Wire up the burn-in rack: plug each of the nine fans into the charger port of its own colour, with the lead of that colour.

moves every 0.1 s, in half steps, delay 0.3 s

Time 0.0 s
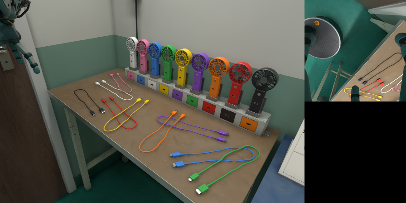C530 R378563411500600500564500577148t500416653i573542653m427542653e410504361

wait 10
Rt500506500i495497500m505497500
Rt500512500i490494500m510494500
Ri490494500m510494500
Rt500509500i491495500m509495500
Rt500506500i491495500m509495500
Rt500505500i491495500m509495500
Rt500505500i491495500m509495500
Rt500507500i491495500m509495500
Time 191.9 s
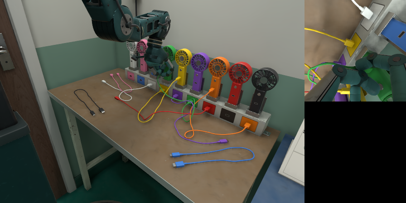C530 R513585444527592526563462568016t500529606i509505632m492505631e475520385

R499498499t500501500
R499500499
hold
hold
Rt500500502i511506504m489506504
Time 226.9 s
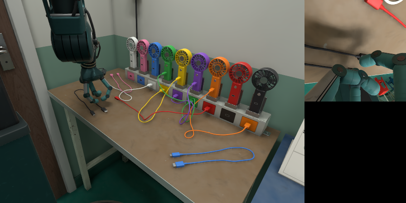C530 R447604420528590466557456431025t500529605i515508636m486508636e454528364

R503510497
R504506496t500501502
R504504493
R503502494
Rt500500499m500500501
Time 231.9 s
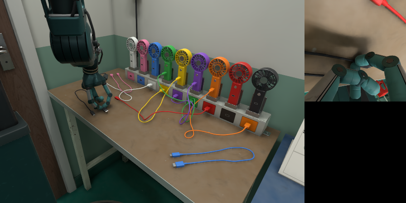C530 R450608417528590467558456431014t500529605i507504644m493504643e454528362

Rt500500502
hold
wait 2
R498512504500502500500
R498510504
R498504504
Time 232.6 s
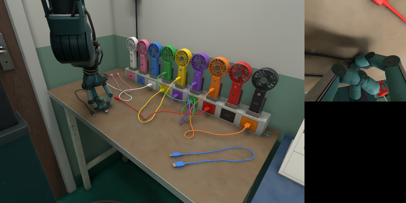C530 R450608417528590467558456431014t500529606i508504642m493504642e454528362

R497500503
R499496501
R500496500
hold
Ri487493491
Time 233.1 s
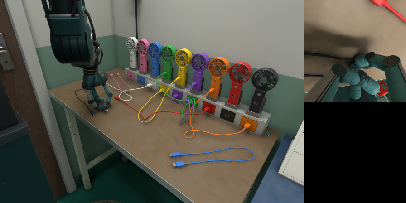C530 R449608417528590466557456431014t500529606i507504643m493504643e454528362

Ri487493492
Ri491495500m510494498
Rt500500499i486492490m515492488
Rt500500498i486492488
Rm515492485
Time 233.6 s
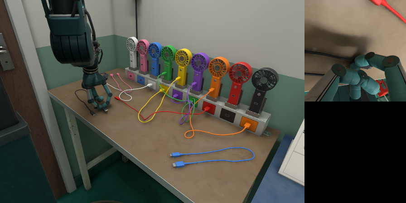C530 R449608417528590466557456431014t500529606i507504643m493504643e454528362

R500500500
Ri486492489
Rt500500501
hold
hold
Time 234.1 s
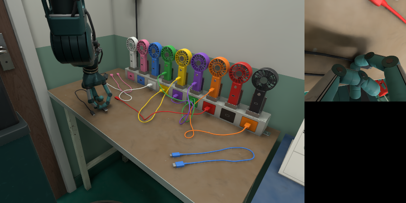C530 R449608417528590466557456431014t500529604i507504644m493504644e454528362

hold
R500492500t500475526i497498491m502499491
R497484503t500459531i502501490m497502490
R494474508t500458526i508505489m491505489
R491464511t500473510i509505491m491505491
R487458515t500484506i505503497m496503498
R484456518t500494502i502501503m498501503
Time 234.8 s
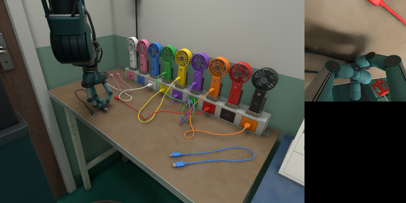C530 R449605417528590466557456431002t500506626i509505638m491505638e454528362

R485460519t500498501m500500505
R490466515
R493476510
R494486506
hold
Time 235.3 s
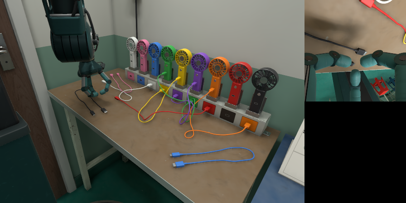C530 R446596421528590467557457431019t500483636i516509635m484509635e454528364

Ri500500501
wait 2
Rt500509508
Rt500513504
Rt500519494
Rt500523483
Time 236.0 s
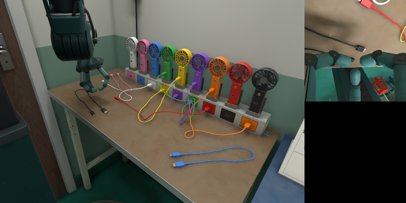C530 R445592423528590466557456431019t500483637i515509637m484509636e453528365

Rt500522482
Rt500520481
Rt500517482
Rt500513484
Rt500508490
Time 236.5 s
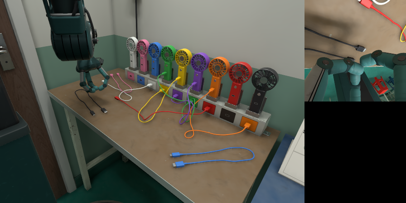C530 R445592423528590466557456431014t500510628i515509637m484509636e453528365

hold
hold
R503508497
R506518494500502500500
R509530489
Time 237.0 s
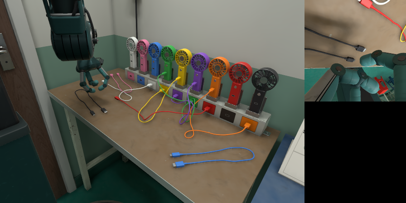C530 R445592423528590466557456431027t500529607i515509637m484509636e453528365

R512540486500504500500t500500498
R512548483
R512550483501504501500
R510544488
R507534490
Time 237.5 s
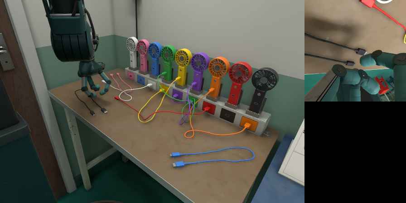C530 R446598421527590466556456430027t500529606i515509637m484509636e454528364

R504524496500500500500t500500501
R501518499
R503512497t500500502
R503506494t500500501
R504502493
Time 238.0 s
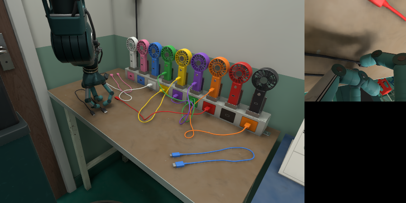C530 R449608418526590465555456429027t500529605i515509637m484509636e454528363

R504500493t500500499
Rt500500498
R501500499
hold
hold
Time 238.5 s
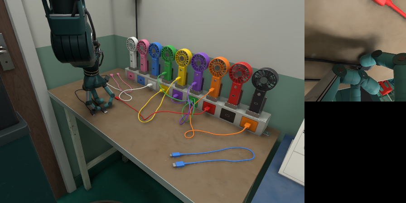C530 R449610417526590465555457429027t500529606i515509637m484509636e454528362

Rt500500501i492495502m508495502
Rt500500502i487493492m513493492
Ri492495502m514492489
Ri489494495m513492487
Ri487493487m513493487
Rt500500499i487492487
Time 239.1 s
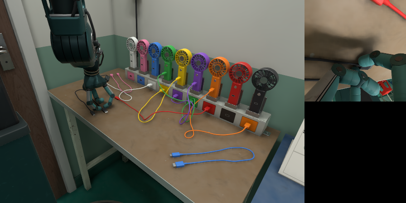C530 R450610417526590466555457429019t500530605i510506637m490506637e454528362

Rt500500498
hold
hold
Ri488493489
hold
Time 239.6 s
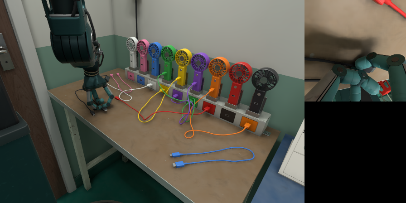C530 R450610416526590465555457429015t500530605i508505635m492505634e454528362

hold
hold
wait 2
R500496500
R500492500
R501484499
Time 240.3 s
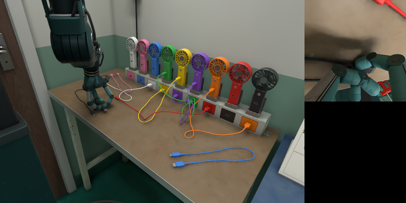C530 R450610416526590465555457429015t500529605i508505635m492505633e454528362

R503474500
R509458497500496500500
R520446492500490500500
R547450480501478501500
R574460471501466501500
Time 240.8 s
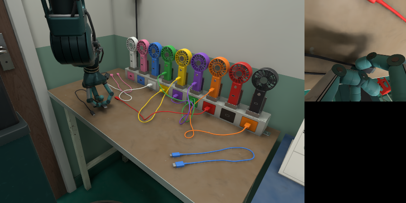C530 R450606416526590466555457429015t500530604i508505635m492505633e455529361

R590476461501458501500
R596486462501454501500
R596490462501452501500
R597490463500452500500
R597492463500454500500
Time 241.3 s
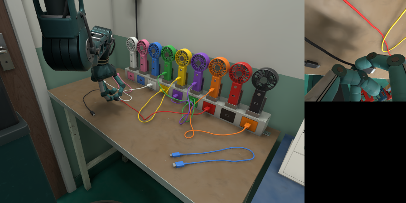C530 R466596410533591475573459445015t500529605i508505635m492505633e456529350

R597492463501454501500
R597490463500454500500
R600490463499452499500
R600490463499452499500
R600492463499454499500
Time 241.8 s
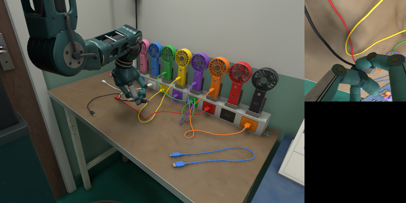C530 R492593401537592492590462479015t500530604i508505635m492505633e452529345

R600492463499454496500
R600490463497454494500
R601490462499454496500
R601490462500454497500
R601490462497454500500
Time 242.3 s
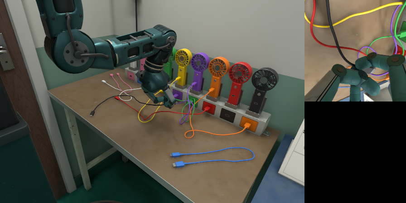C530 R517591391538592508590461517015t500529605i508505635m492505633e456529352

R601490465496454501500
R601494470494454506500
R600498477493458507500
R585504494494468506500
R563510512494480503500
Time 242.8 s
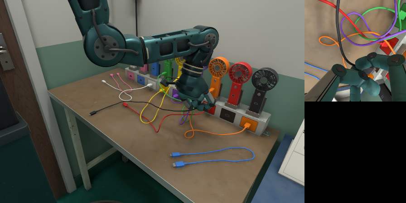C530 R543588382531592522576462552015t500530604i508505635m492505633e473527358

R542510518
R525508518497496500500
R514506515
R510504510
hold
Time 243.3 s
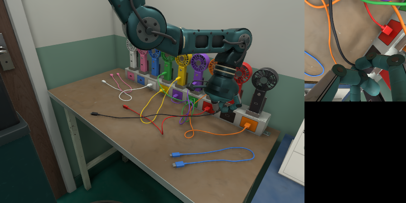C530 R561590383522594524565467568015t500529605i508505635m492505633e496519363

hold
hold
hold
R500504500
R500516500e503516500
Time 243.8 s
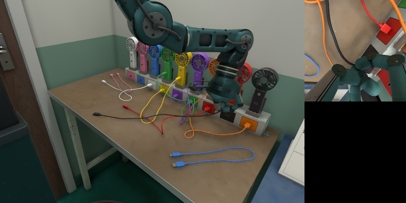C530 R562591384522595524565467569015t500530604i508505635m492505633e499516365

R501532501e500534500
R500546500e500544500
R500552500e503542500
R500548500e503540500
R500540500e500542500
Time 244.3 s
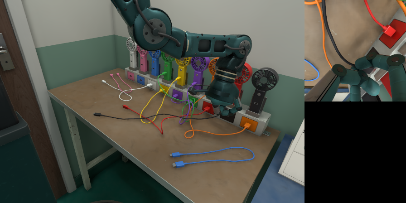C530 R562596384522595524565467569015t500529605i508505635m492505633e499520365

R500526500e497542500
hold
hold
hold
hold
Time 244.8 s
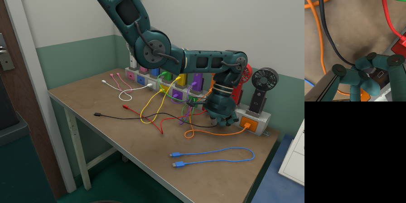C530 R562606384522595524565467569015t500530604i508505635m492505633e499531365

hold
R506496503500502503500
R510494505500502506500
R511492506501502507500
R511494506501502507500
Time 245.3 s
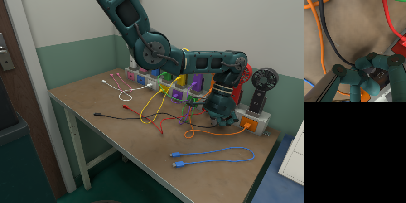C530 R562606384522595524565468569015t500529605i508505635m492505633e499531365

R510496507
R507498507
R504500507
R506500506
R506500506
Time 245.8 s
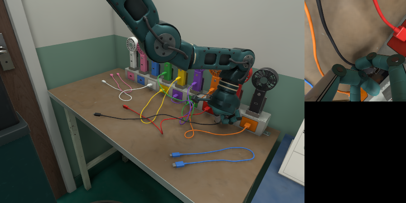C530 R565605386518595524567470568015t500530604i508505635m492505633e505527366

hold
R504500504
R506500506
R511500512
R515498516
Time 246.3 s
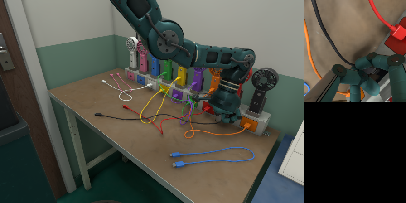C530 R566604387518595524567470568015t500529605i508505635m492505633e507526367

R521498519
R522498520
R522496520t500500501
R514498515t500500502
R507496507
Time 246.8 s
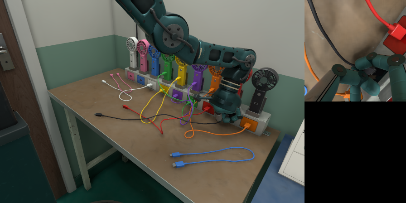C530 R567605389517596524568471568015t500530604i508505634m492505633e510523369

R500496500
R499498499
hold
hold
Rt500500498i506503507m495503506
